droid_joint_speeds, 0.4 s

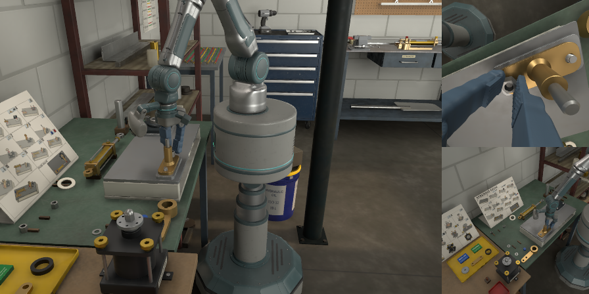R joints -59 28 121 1 31 96, 264 392 924, -1 1 -100, 61 79 0, 18. Torso joints 207. Base. Camera -31 1458 1441, 11 -91 -41, -99 -12 0

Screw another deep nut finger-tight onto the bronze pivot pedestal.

[0.03, -0.01, 0.03, -0.01, -0.02, 2.00, 1.00, 0.000, 0.000, 0.000, 0.000]
